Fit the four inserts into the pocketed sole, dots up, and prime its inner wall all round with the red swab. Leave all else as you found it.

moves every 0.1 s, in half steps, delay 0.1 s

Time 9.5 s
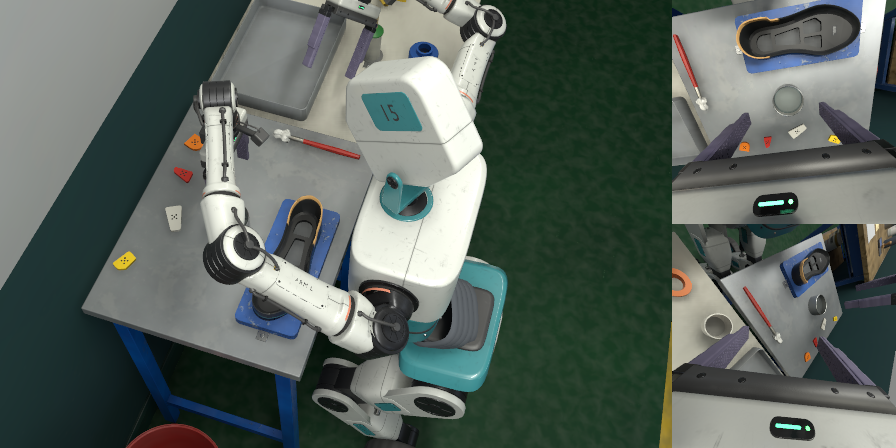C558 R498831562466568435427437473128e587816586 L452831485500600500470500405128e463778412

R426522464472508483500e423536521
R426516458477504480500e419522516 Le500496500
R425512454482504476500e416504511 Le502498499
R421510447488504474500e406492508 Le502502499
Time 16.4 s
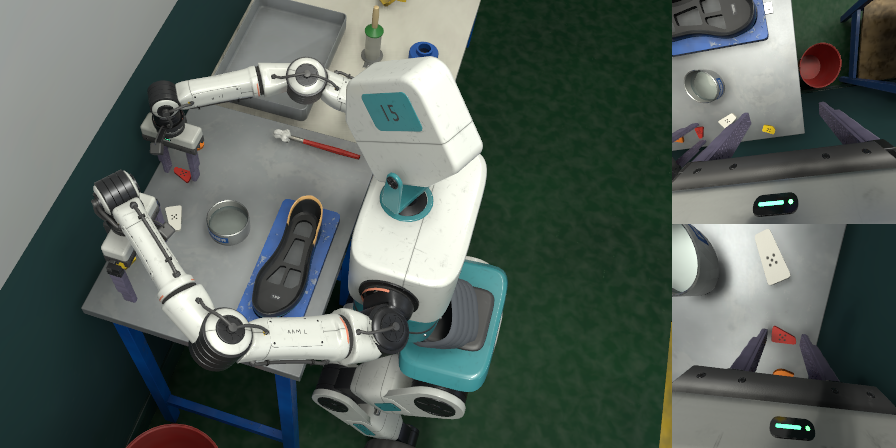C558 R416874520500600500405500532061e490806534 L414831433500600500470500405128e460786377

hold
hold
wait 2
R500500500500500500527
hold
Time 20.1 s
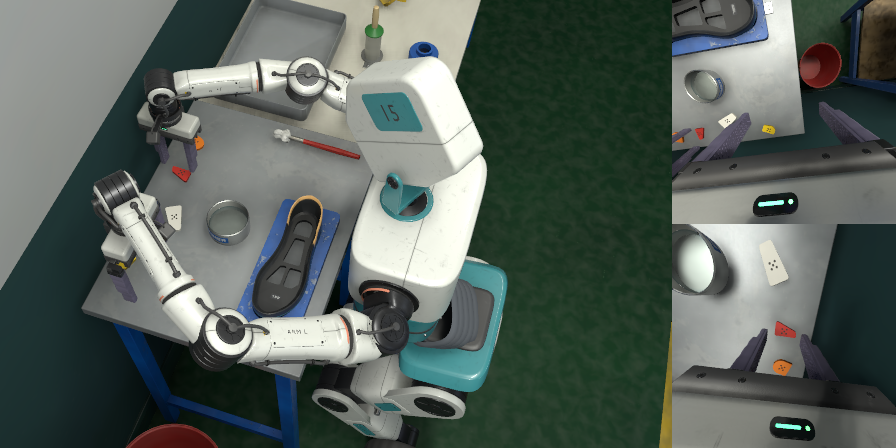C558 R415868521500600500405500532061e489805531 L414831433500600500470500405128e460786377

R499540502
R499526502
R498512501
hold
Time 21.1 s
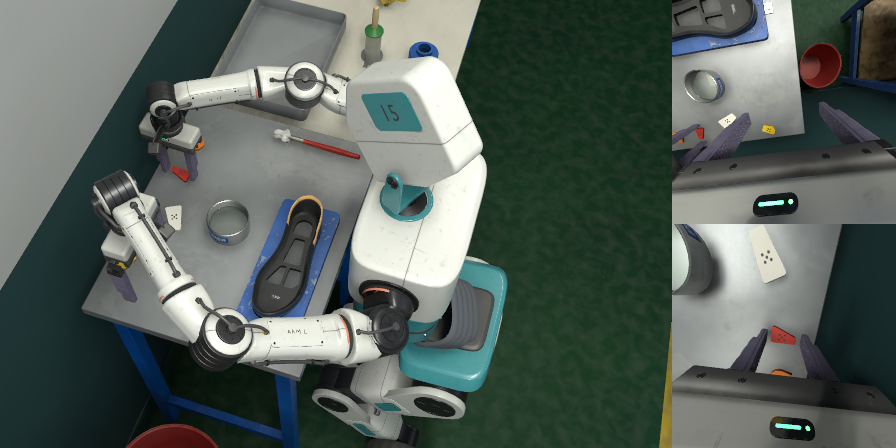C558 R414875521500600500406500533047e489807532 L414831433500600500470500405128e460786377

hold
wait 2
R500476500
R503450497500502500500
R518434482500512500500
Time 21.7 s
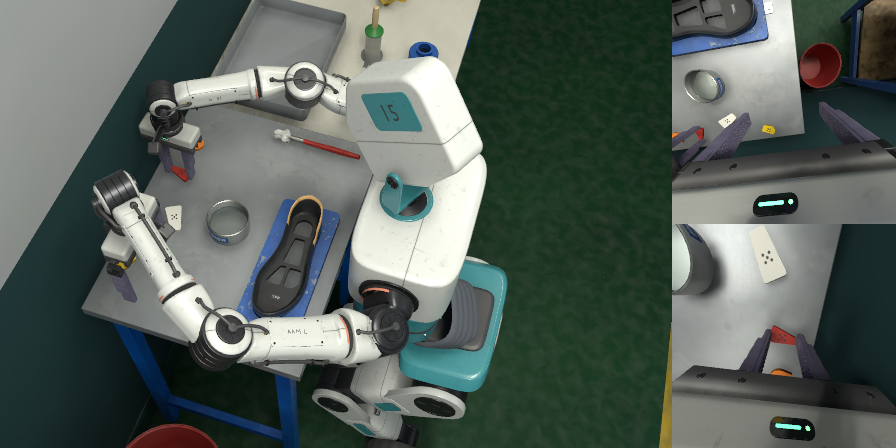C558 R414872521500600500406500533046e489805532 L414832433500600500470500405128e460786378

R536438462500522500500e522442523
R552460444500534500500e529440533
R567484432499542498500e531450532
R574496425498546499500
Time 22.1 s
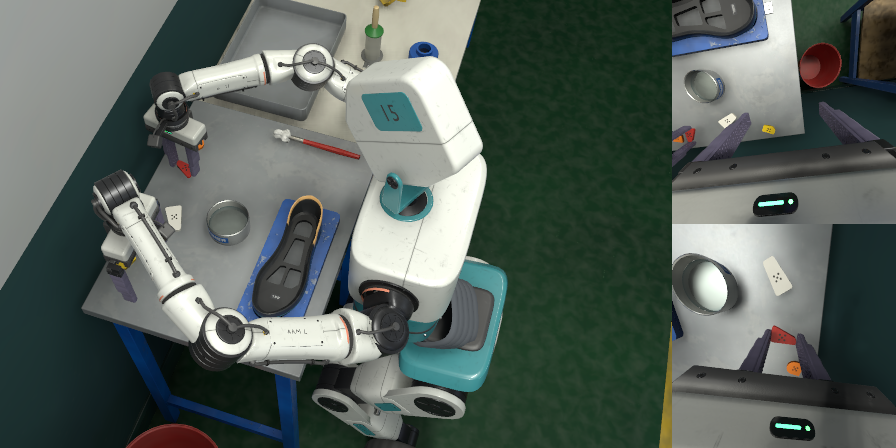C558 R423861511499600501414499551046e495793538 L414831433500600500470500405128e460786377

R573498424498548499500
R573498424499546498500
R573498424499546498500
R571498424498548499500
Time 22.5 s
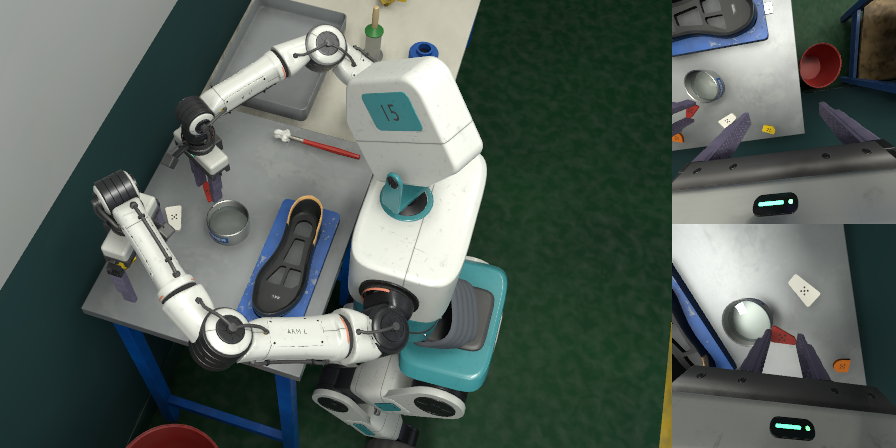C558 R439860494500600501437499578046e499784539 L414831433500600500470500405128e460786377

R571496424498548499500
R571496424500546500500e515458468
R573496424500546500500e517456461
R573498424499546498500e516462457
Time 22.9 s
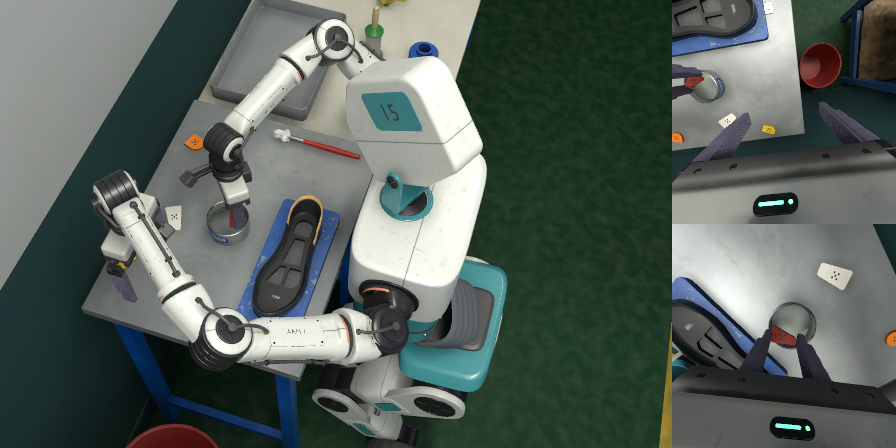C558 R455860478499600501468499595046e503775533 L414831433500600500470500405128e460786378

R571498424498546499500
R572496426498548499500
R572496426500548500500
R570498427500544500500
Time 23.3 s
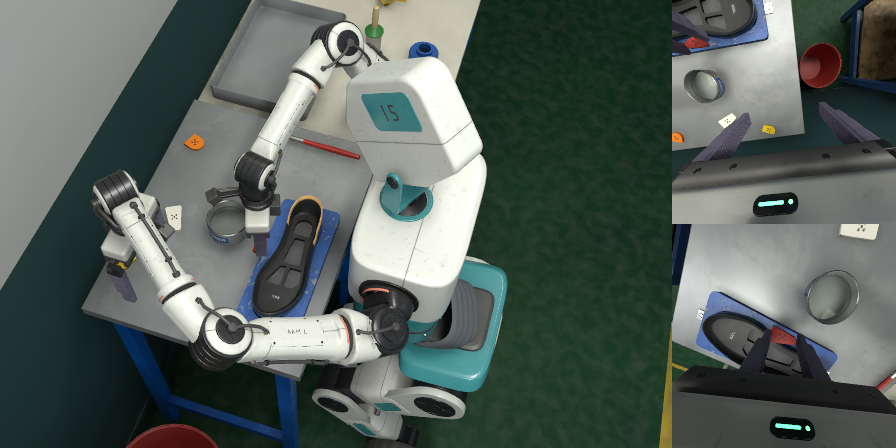C558 R471859461500600500504500600046e507767521 L414831433500600500470500405128e460786378

R563500433499540498500
R541508456498528499500
R517518480498512499500
R505516494499504498500
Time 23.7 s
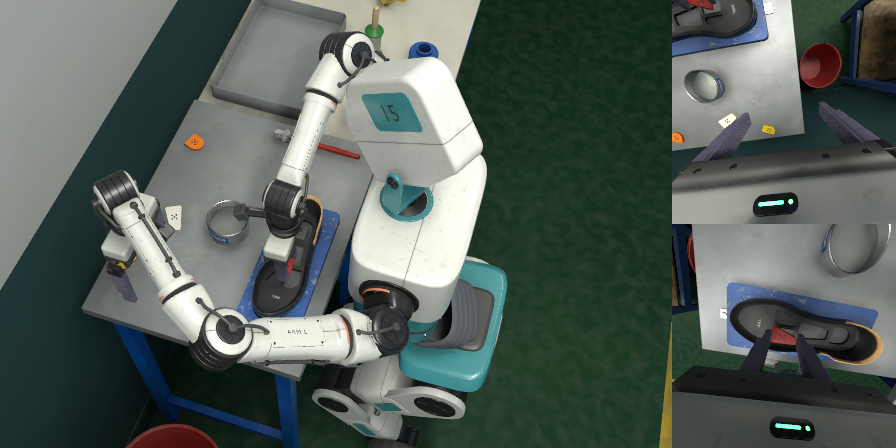C558 R483860449500600500529500596046e510764512 L414831433500600500470500405128e460786378

R501508498500502500500
hold
hold
hold
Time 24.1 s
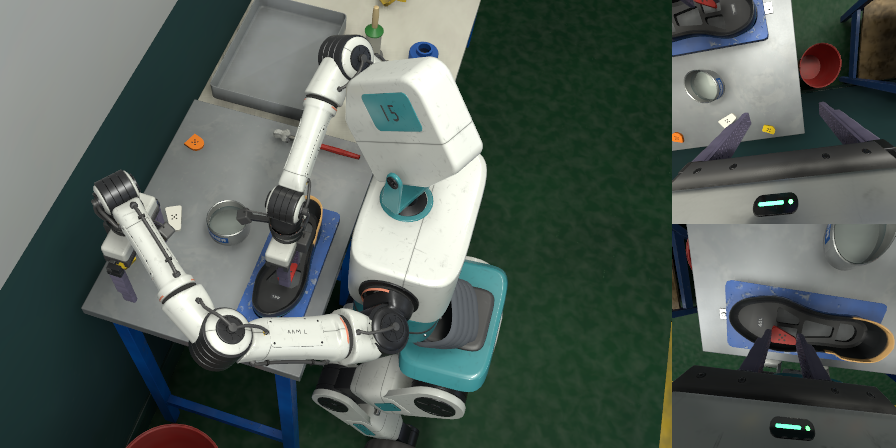C558 R483862448500600500530500595046e510764512 L414831433500600500470500405128e460786378

hold
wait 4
R500502500e481516514
Re466532527
Re466538527
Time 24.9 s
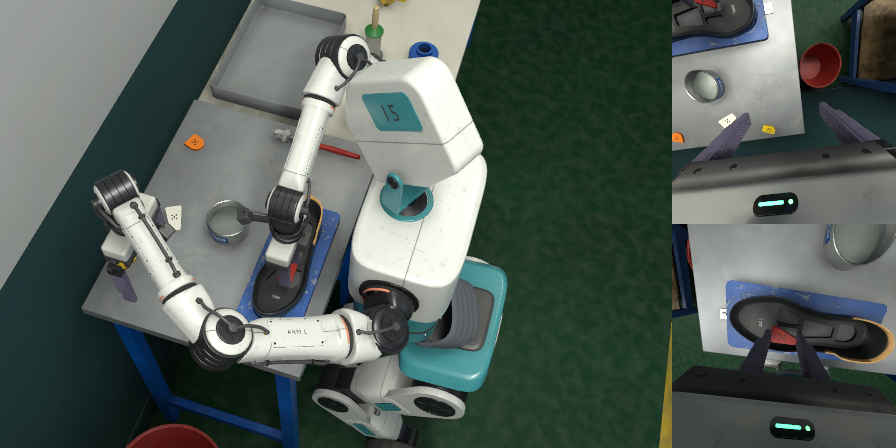C558 R483862448500600500530500595046e506768515 L414831433500600500470500405128e460786377

R497502503502500501500e471536521
R481506512506500506500e477528507
R466514519511500509500e489514491
R471526515514500510500e496504474
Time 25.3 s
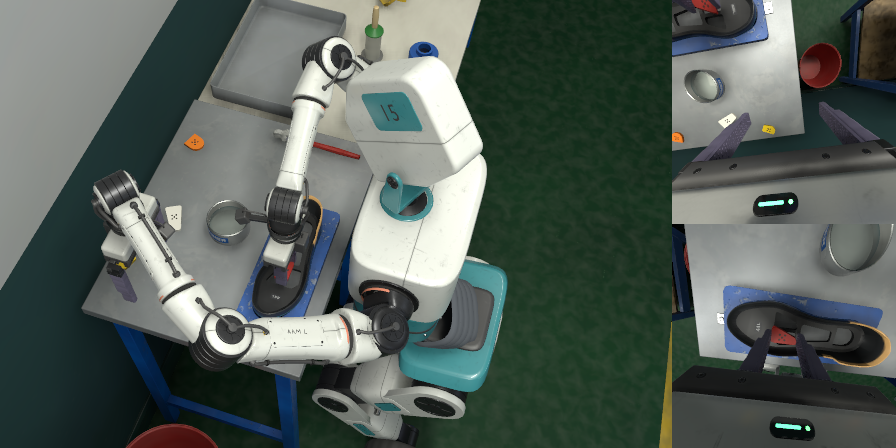C558 R479864451496600504530497595046e501774517 L414831433500600500470500405128e460786377

R481532508512500511500
R492526502507498508500
R498516501
R502506499500500500500
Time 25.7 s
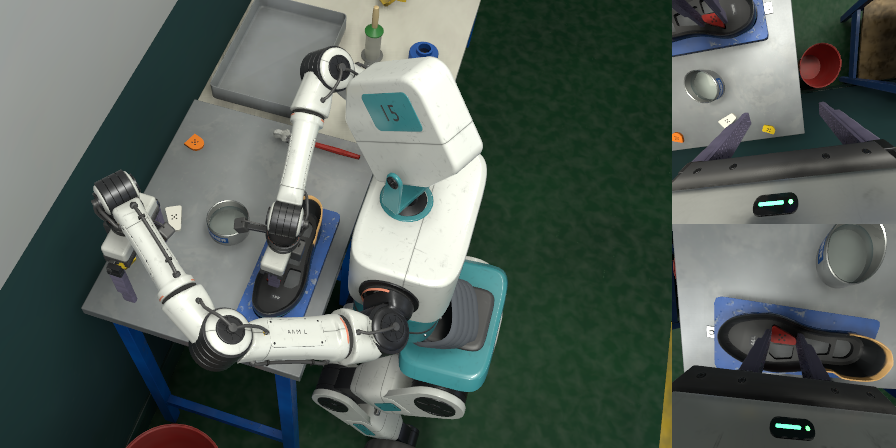C558 R476869452491599510529493595046e501774512 L414831433500600500470500405128e460786377

R503502497
R503502497496500495500
R501504498491500492500
R500504500489500493500
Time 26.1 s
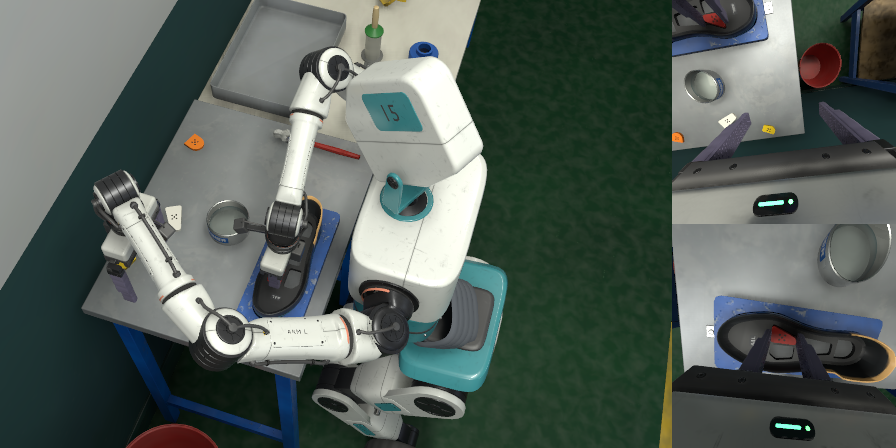C558 R477869451494600507530495595046e500775514 L414831433500600500470500405128e460786377

R500504500489502493500
R500504500491502492500
R500504500494500494510
R500500500497500497507
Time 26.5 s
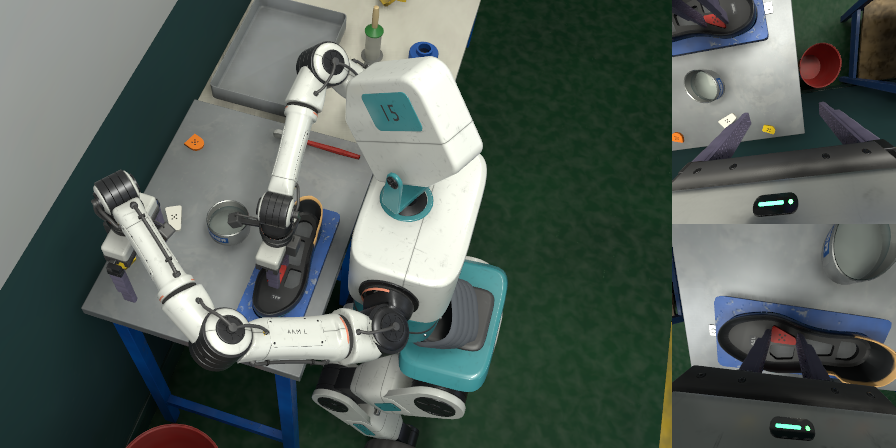C558 R477870451499600500530500595046e498778519 L414831433500600500470500405128e460786377

hold
hold
hold
R500498500
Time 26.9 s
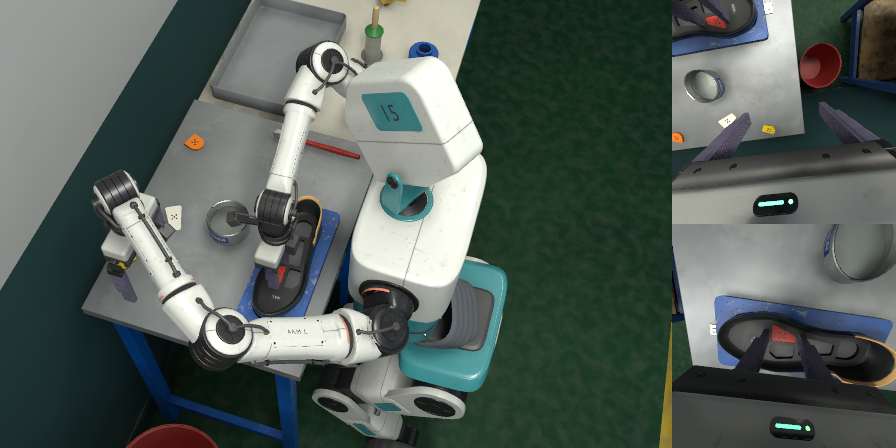C558 R477870451499600500530500595053e498778519 L414831433500600500470500405128e460786377

R498494501
R498488501
R500484500500500500468
R501488502
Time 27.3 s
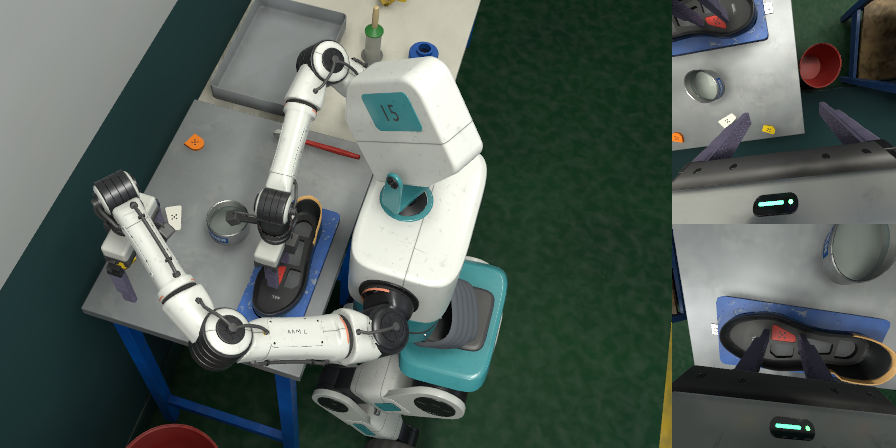C558 R477868451499600500530500595032e499777520 L414831433500600500470500405128e460786377

hold
hold
R500502500499500498500
R500506500
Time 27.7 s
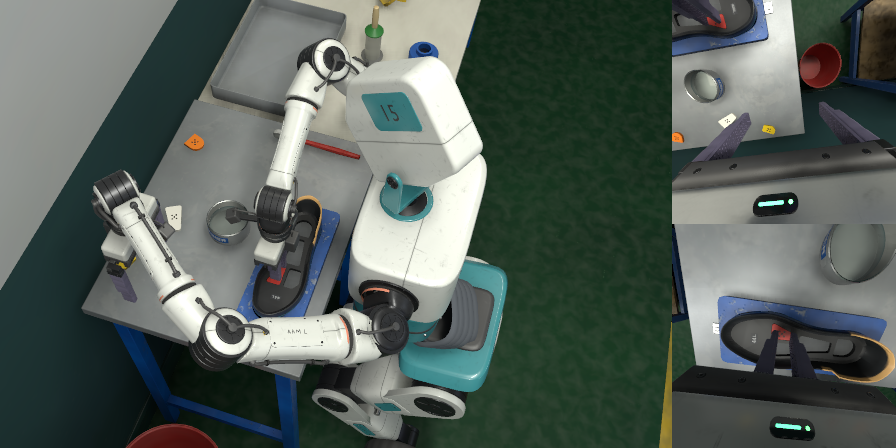C558 R477867452500600500530500595021e499777520 L414831433500600500470500405128e460786377

R498510501
R500514500
R500516500
R500518500
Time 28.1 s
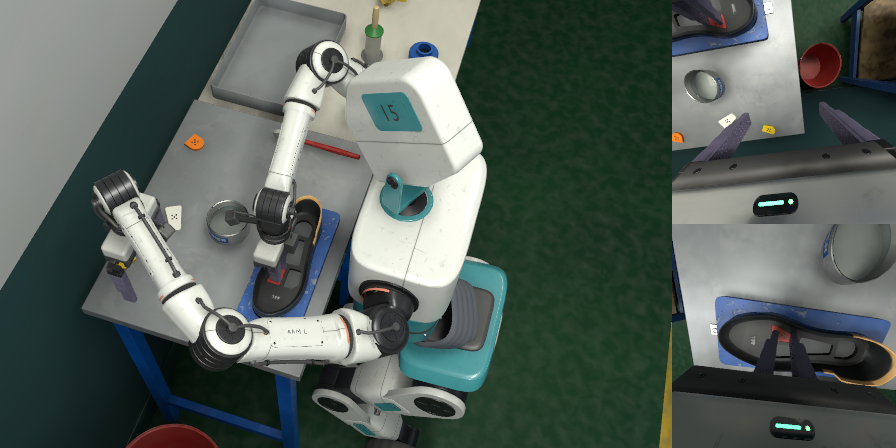C558 R477870452500600500530500595021e498778520 L414831433500600500470500405128e460786377

R500516500
R500516500
hold
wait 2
R502510499
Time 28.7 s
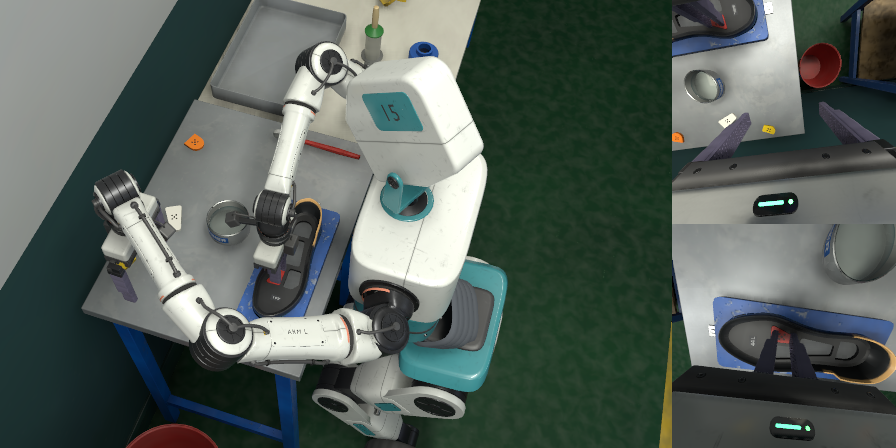C558 R476871452500600500530500595021e498779520 L414831433500600500470500405128e460786377

R502488499
R501462502
R494428508501496502500
R486416523501492502534
R469440549501482502500
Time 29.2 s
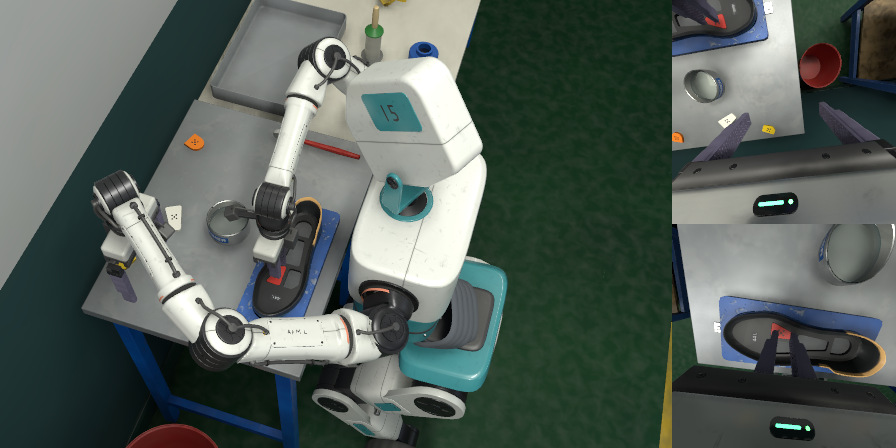C558 R476860453499600500528500596021e501775523 L414831433500600500470500405128e460786378

R455472572501472504500
R448496585501468504500
R447508587501466504500
R445512588501466504500
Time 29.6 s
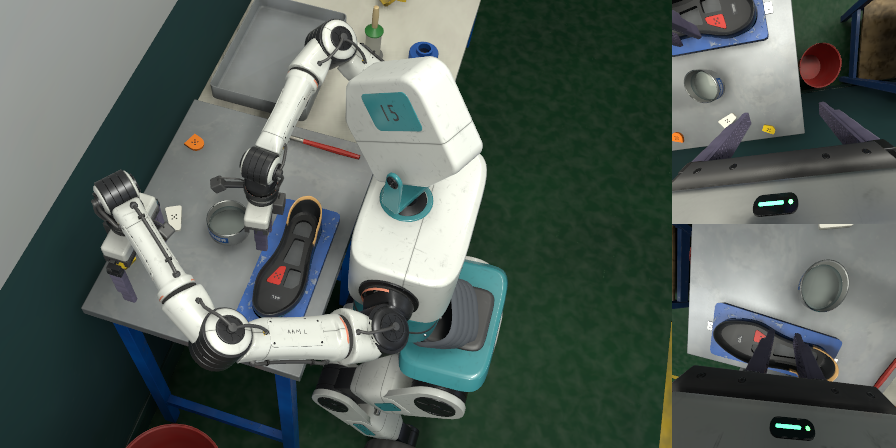C558 R466854469497600500507500600055e503778537 L414831433500600500470500405128e460786377

R445512588500468506500
R447512587500468506500
R446512585502466506500
R446510585501466504500e513524544
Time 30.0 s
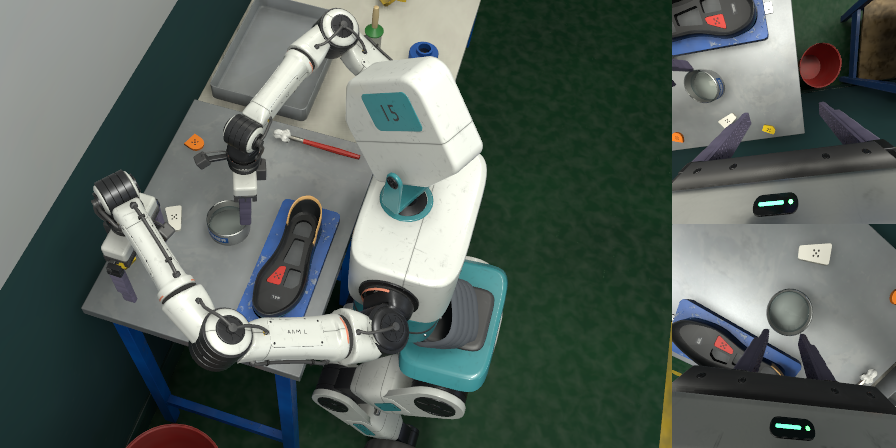C558 R454857489493600498482501598055e505786550 L414831433500600500470500405128e460786377

R446510585499466504500
R446510585498466507500
R446512585499466504500
R446510585499466504500
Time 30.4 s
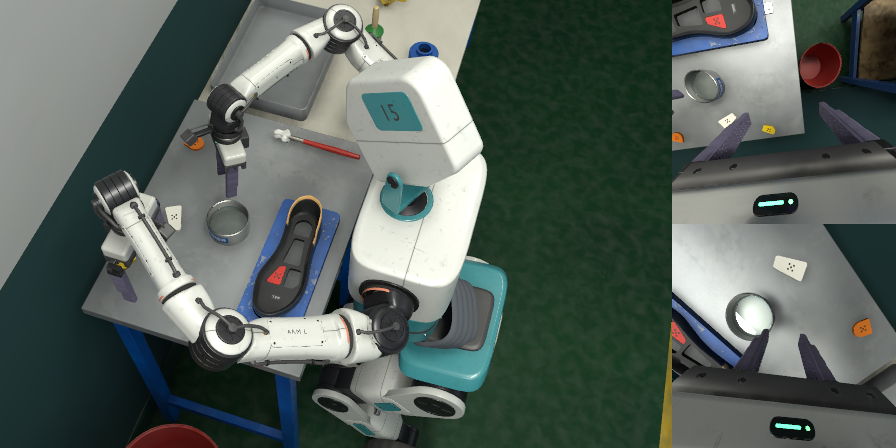C558 R442859508491599495457501590055e507792559 L414831433500600500470500405128e460786377

R446510585499466504500
R446510585497468505500
R448510583497468505500
R449510580497466505500
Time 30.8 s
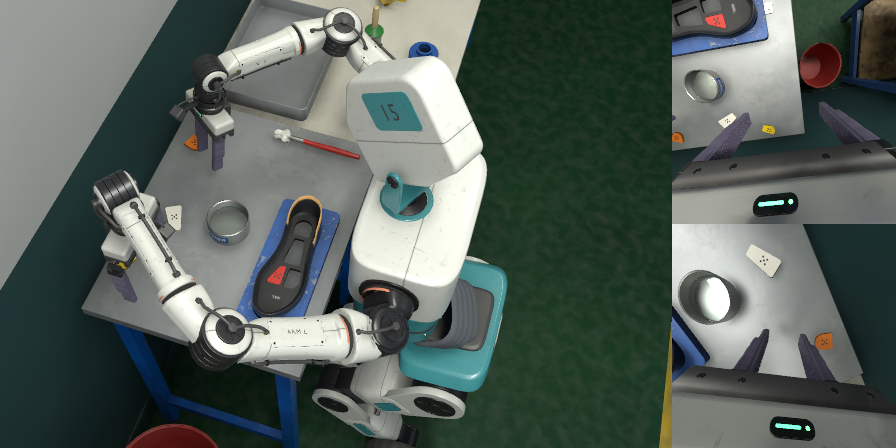C558 R430862527490599490436501577055e507799562 L414831433500600500470500405128e460786377

R454510575499468504500
R464508555499478504500
R479504534501486502500
R488500516501492502500
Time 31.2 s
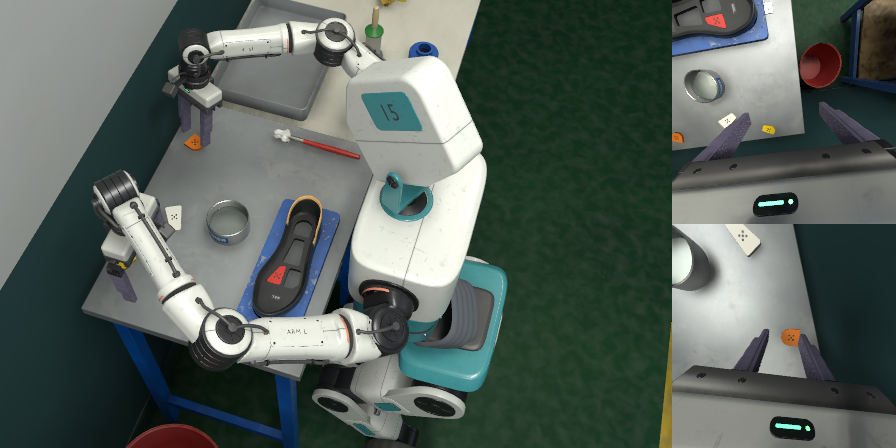C558 R422864541490598486422501563055e503804559 L414831433500600500470500405128e460786377

R494500506
hold
hold
hold
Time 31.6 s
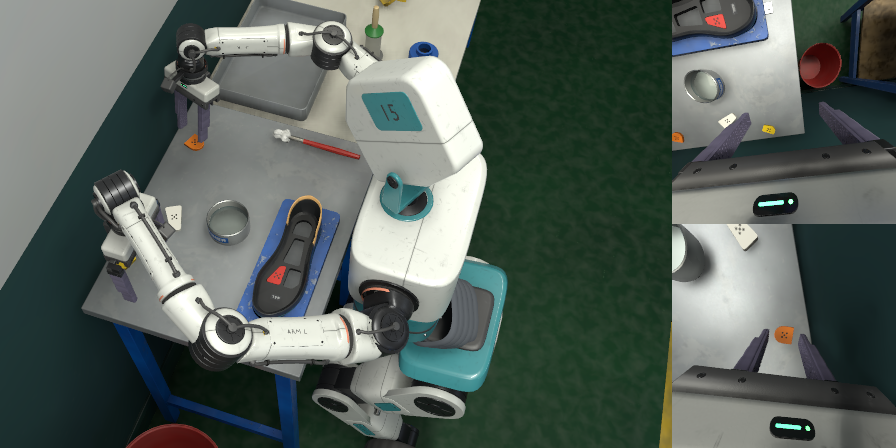C558 R421864542489598486420500561055e502804559 L414831433500600500470500405128e460786377

hold
hold
R500524500
R498550501
R501554502
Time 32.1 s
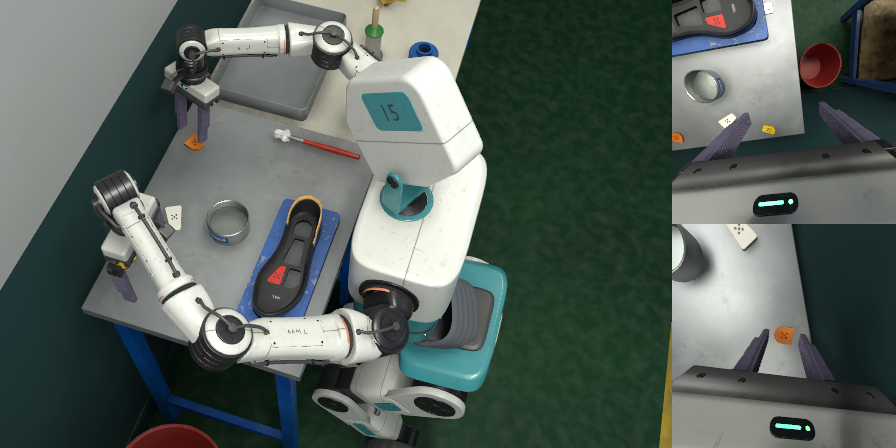C558 R421867542489598486421500561055e502806559 L414831433500600500470500405128e460786377

R501542502
R500522500
R500508500
hold
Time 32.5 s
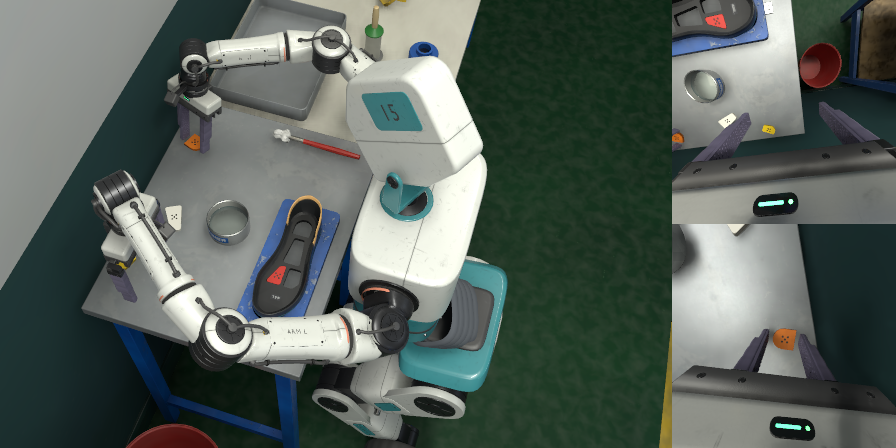C558 R421875543489598486421500561055e503809560 L414831433500600500470500405128e460786377

R500500500500500500473
hold
hold
hold
hold
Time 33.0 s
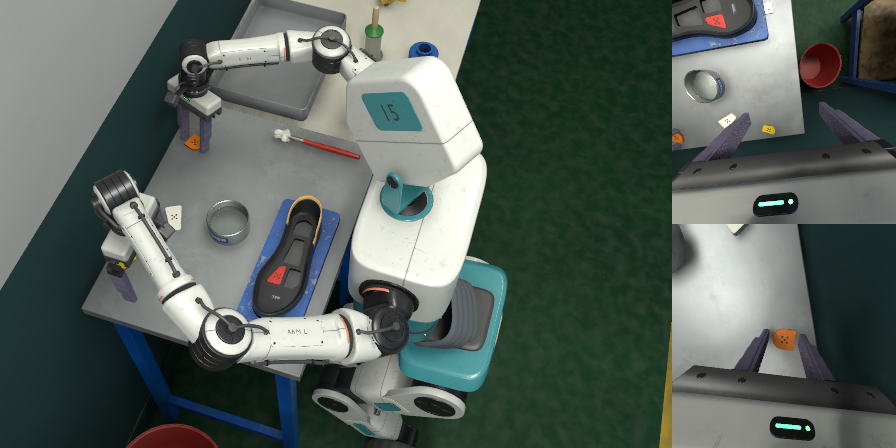C558 R421875542489598486421500561041e503809560 L414831433500600500470500405128e460786377

hold
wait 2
R502476499500498500500
R508454493500492500500
R532456469500472500500
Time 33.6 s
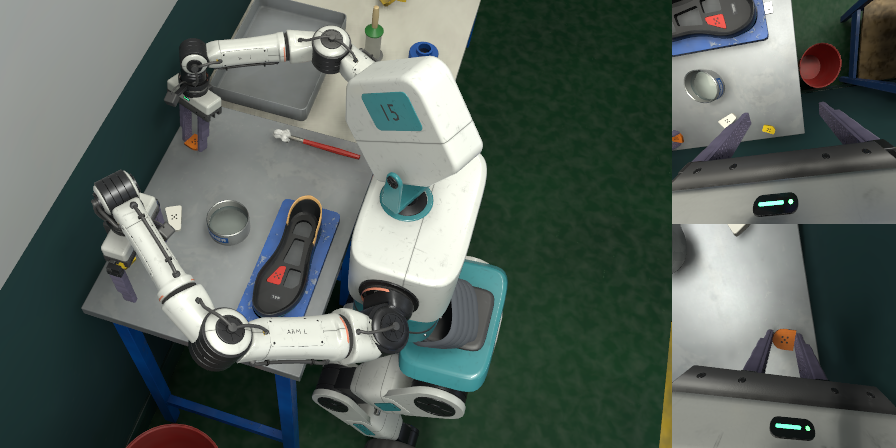C558 R421871542489598486420500560040e503807560 L414831433500600500470500405128e460786377

R557470445499452498500e527474521
R568476433499440498500
R573478430499438498500
R573480432499438498500
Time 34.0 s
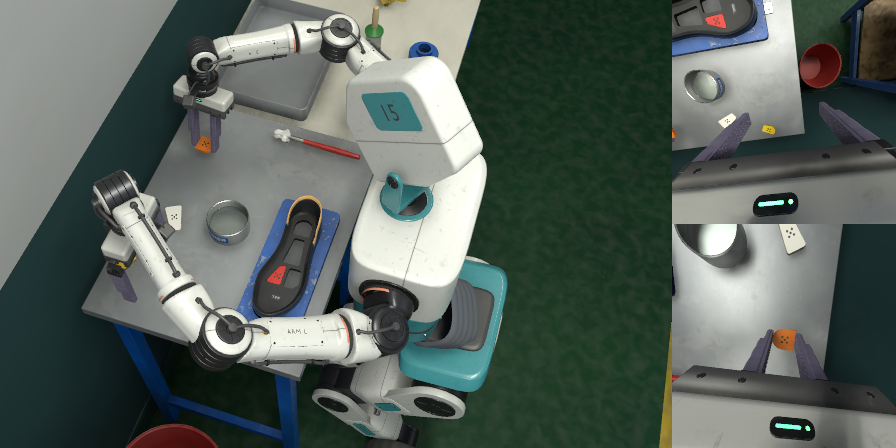C558 R433865530495599484404500526040e508802565 L414831433500600500470500405128e460786377

R571480432499436498500
R573482432499436498500
R571480432499438498500
R572480434499438498500
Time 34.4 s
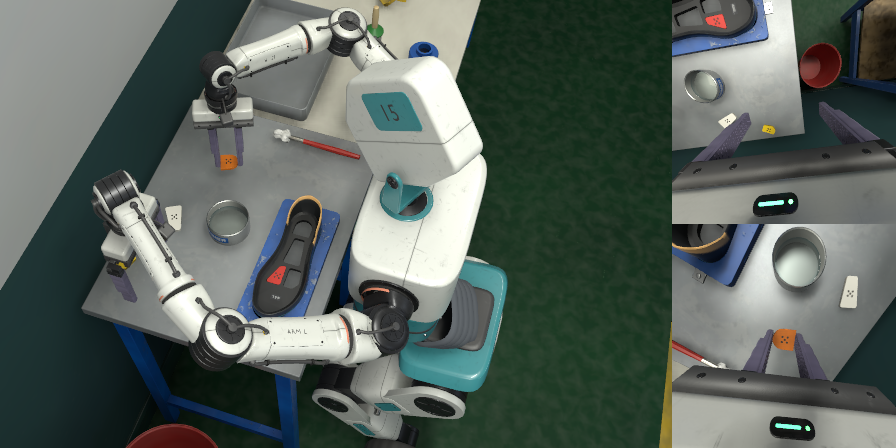C558 R449860515503599484402500479040e510801566 L414831433500600500470500405128e460786377

R572480434499438498500
R572480434499438498500e492486486
R570480435499438498500e488484481
R570480435499438498500e485486477
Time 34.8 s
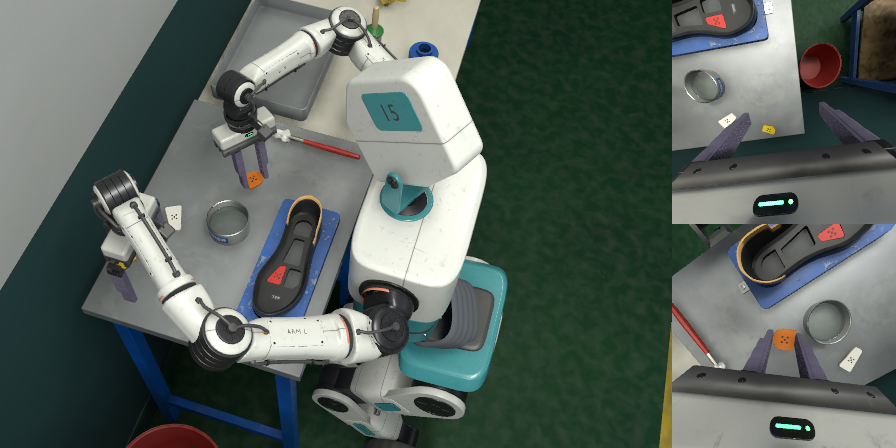C558 R465856501511599487423500436040e509798563 L414831433500600500470500405128e460786378

R570480435498438499500e481486472
R567482438499440498500
R560488444499446498500
R538504466499466498500
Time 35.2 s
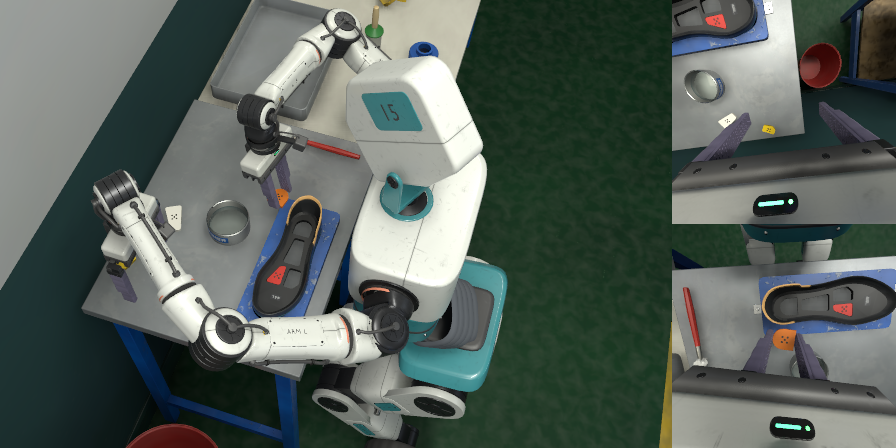C558 R480852487515599494461500408040e504795556 L414831433500600500470500405128e460786377

R515518487499488498500
R503518497
R500510500498500501500
hold
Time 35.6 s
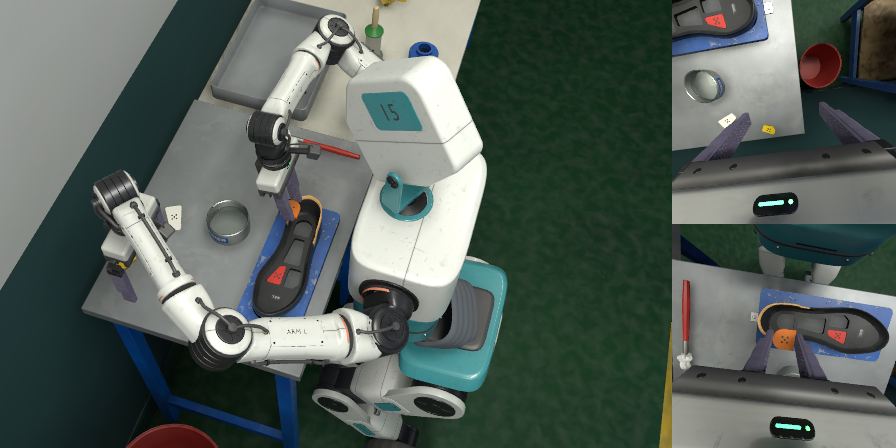C558 R484854484517598495471500404040e503797555 L414832433500600500470500405128e460786377

hold
hold
hold
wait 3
R520508492501500498500
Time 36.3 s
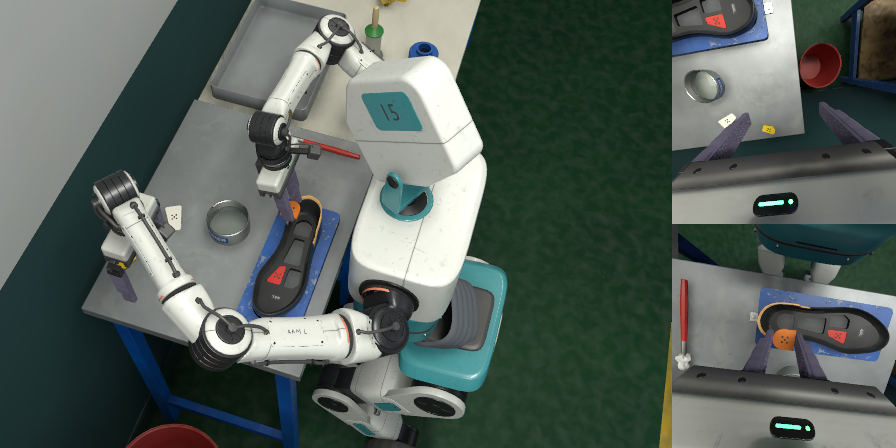C558 R483855484516598495471500404040e503797556 L414831433500600500470500405128e460786377

R538518486503500495500
R533536490504498493500
R517550495503500491500
R508552498502500491500e490520495
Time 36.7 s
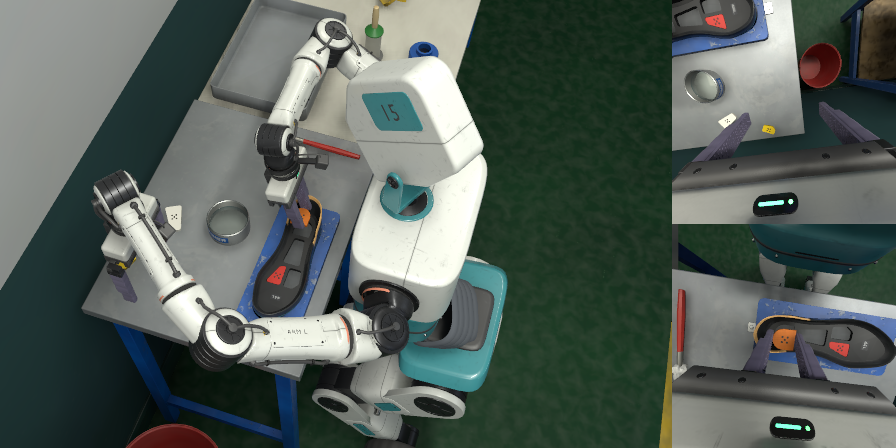C558 R490862482522598497471504404040e500800554 L414831433500600500470500405128e460786377

R501542498502500493500e489518493
R499526498e491514492
R498516501e498506499
R498508501
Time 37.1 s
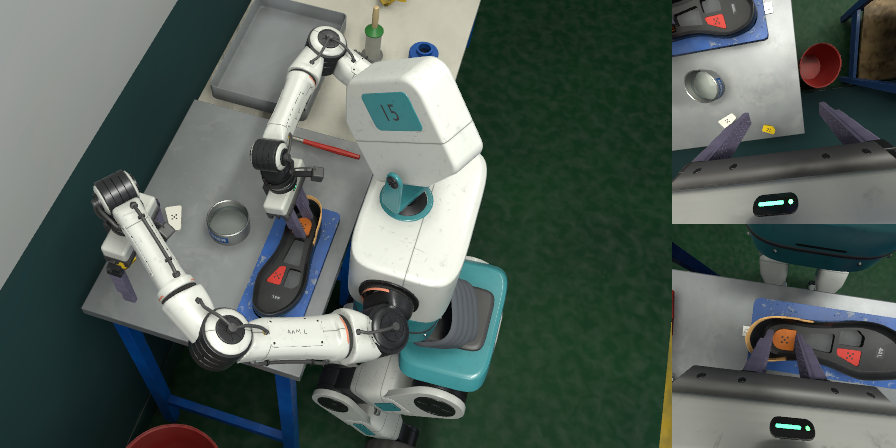C558 R490869481525597498471506404040e499803553 L414831433500600500470500405128e460786377

R498502499499500502500
R498502499498500507500
R498504501495500510500
R500504500495500510500
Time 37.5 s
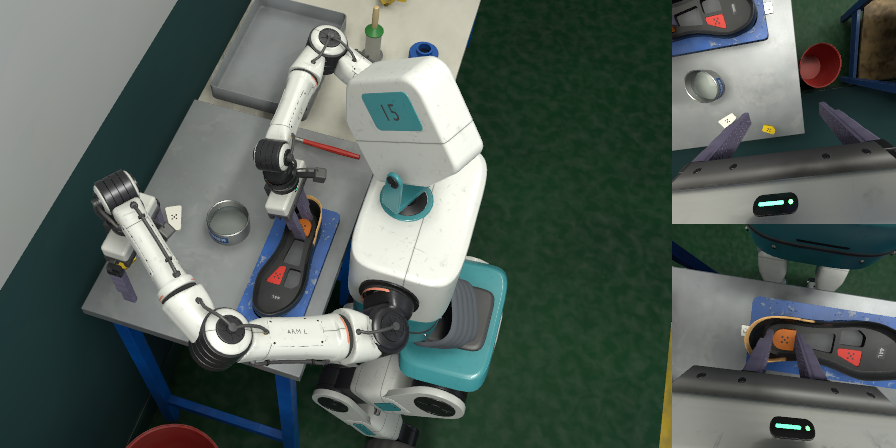C558 R490869481521598496471503404040e500803555 L414831433500600500470500405128e460786377

R500504500497500509510
R500502500498500507508
hold
hold
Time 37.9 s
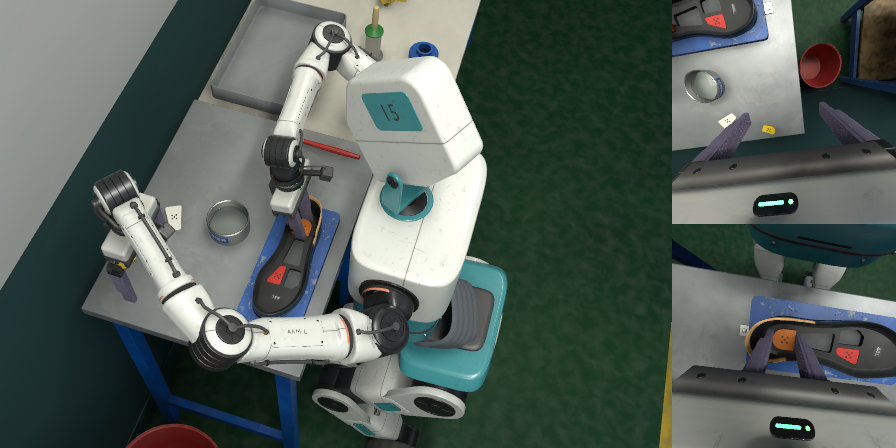C558 R490869481516599495471499404047e501802557 L414831433500600500470500405128e460786377

R500500500
R500498500
R500494500
R500488500
R501484502500500500467
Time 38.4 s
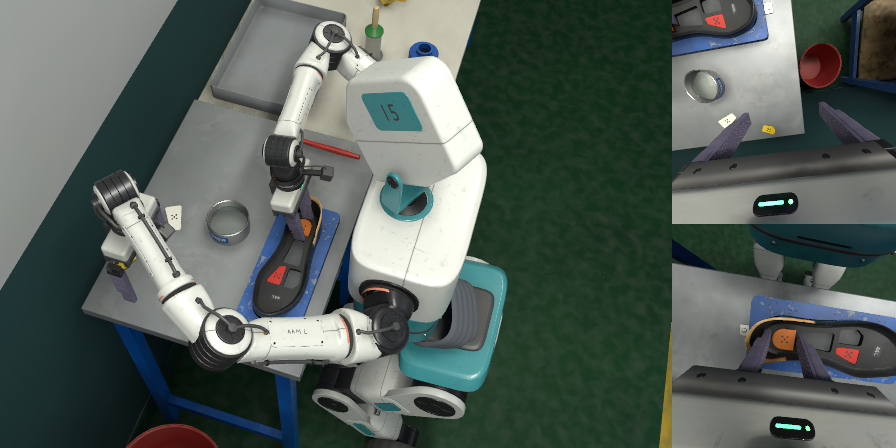C558 R490869481516599495471499404048e502802557 L414831433500600500470500405128e460786377

R497490503502500508500
R494498502505500517500
R496502499509500522500
R500504500508500520500
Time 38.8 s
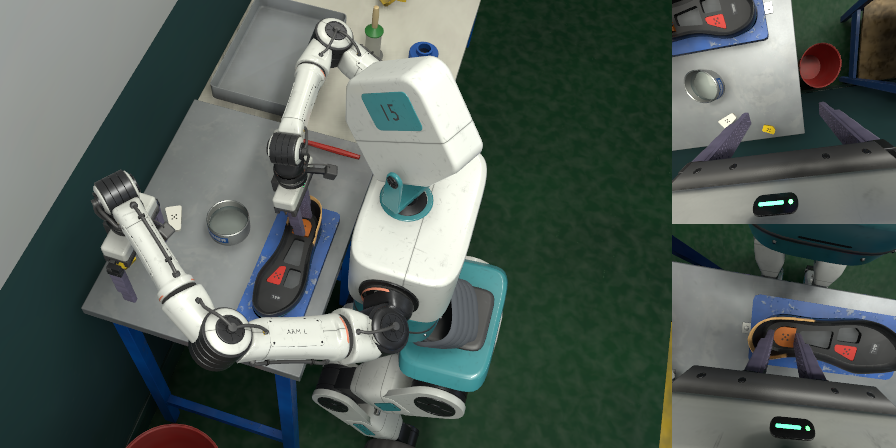C558 R489867482508600497471500404017e502798556 L414831433500600500470500405128e460786377

R500506500503500511500
R500510500
R500512500
R500514500
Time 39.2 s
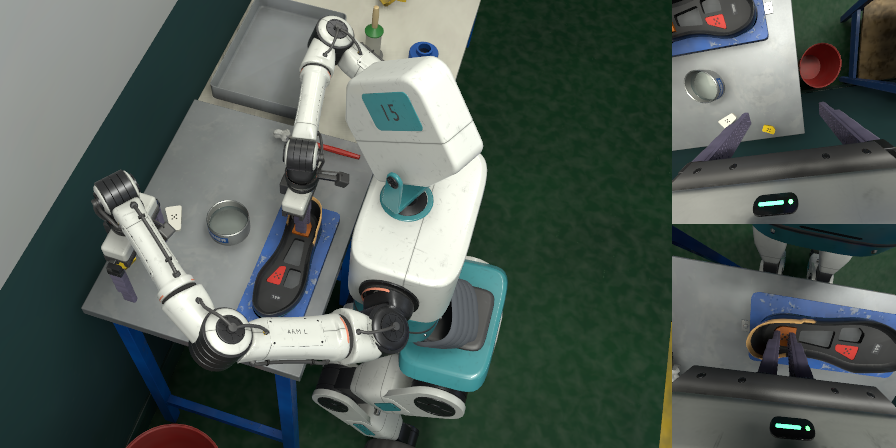C558 R489869482500600500471500404015e502798555 L414831433500600500470500405128e460786377

R500522500
R500530500
R501536502
R501536502
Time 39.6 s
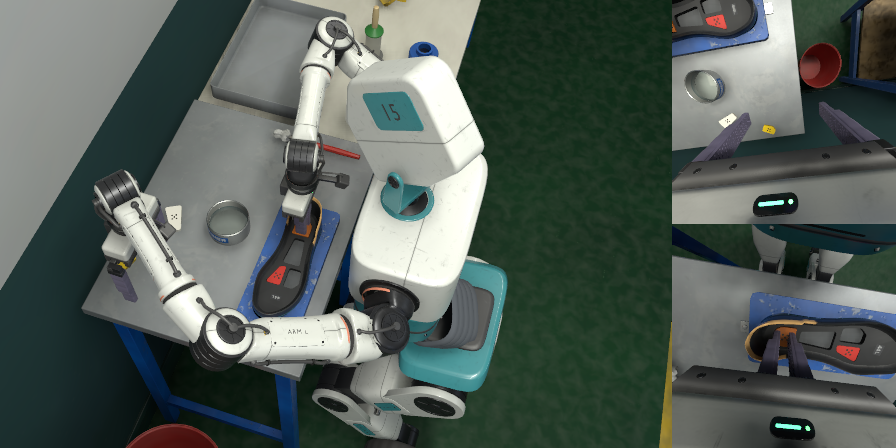C558 R489870482500600500471500404015e502799556 L414831433500600500470500405128e460786377

R501536502
R501534502
R501522502
R501512502
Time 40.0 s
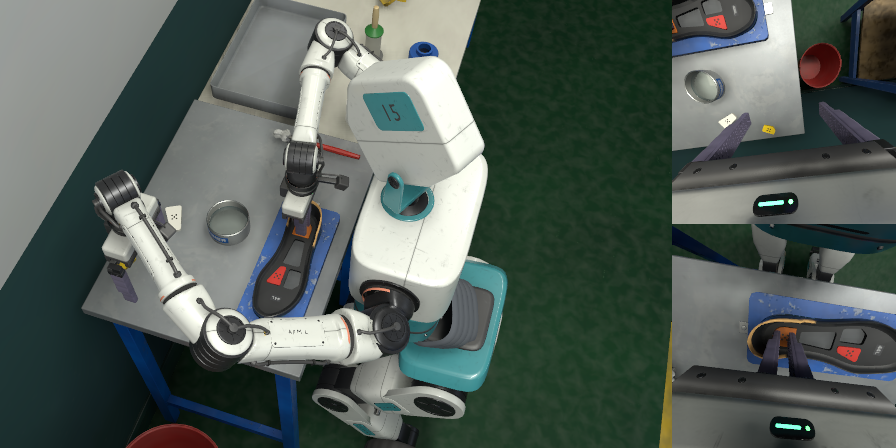C558 R489871481500600500471500404015e502799556 L414831433500600500470500405128e460786377

R501510502
hold
hold
hold
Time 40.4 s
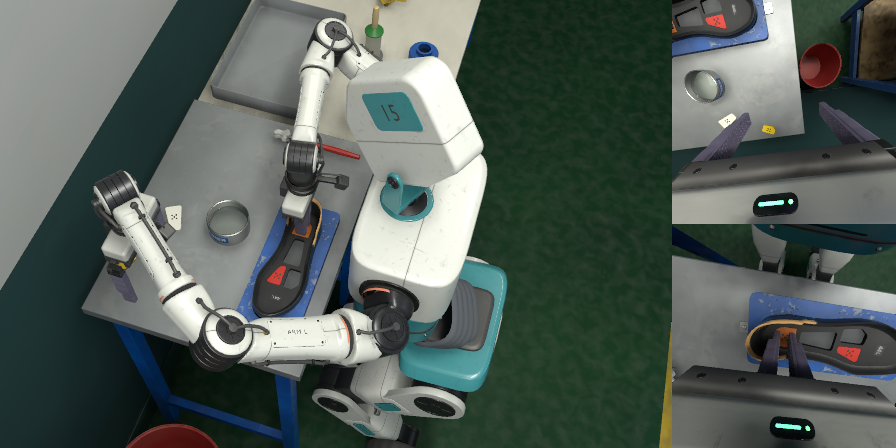C558 R489870481500600500471500404015e502799556 L414831433500600500470500405128e460786377

R501486502e505482496 L491500478
R500454500e510470497 L485502457
R498418499501502502500e515458495 L488500453
R494404500500506500540 L491500463
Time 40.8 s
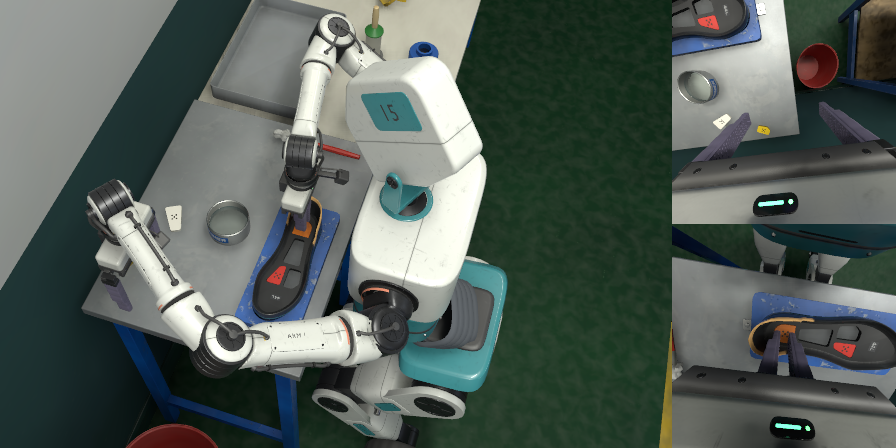C558 R489861482500600500470500404015e504793555 L412831426500600500470500405128e461787373

R474424504499526498540 L494500481
R453458504499548498540
R441488505500562500540
R437506505500566500540
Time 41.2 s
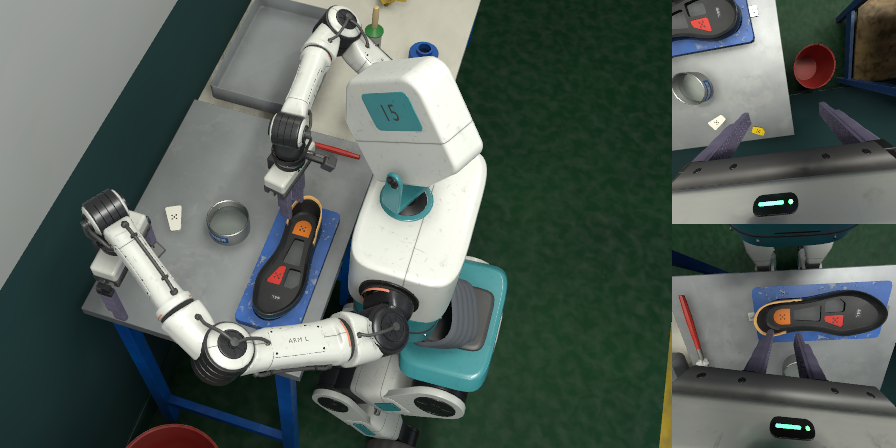C558 R480850482501600500442500419056e505788553 L411831424500600500470500405128e461787372

R435514505500566500524e493494485
R435516505500566500500
R435514507498566501500
R435516505498566501500
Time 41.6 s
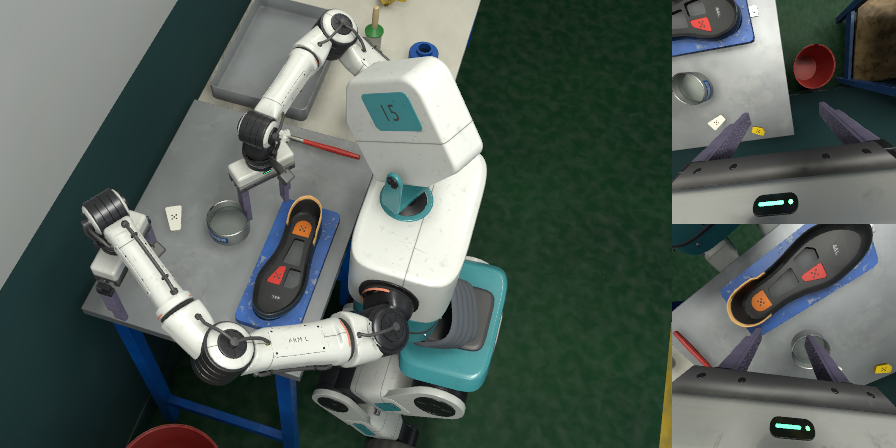C558 R466853484501600499409501458080e503788549 L411831424500600500470500405128e461787372

R435516505499566502500
R435514505499566502500
R435514507498566501500
R435514507498566501500e485500471
